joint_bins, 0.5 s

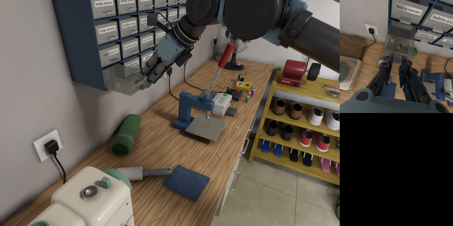R joints -49 -5 70 4 50 -8, 666 490 403, 37 52 -77, 82 -57 1, 22. Camera 84 489 646, 84 -9 -54, -9 -100 2

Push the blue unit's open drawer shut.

127 135 134 126 127 130 48
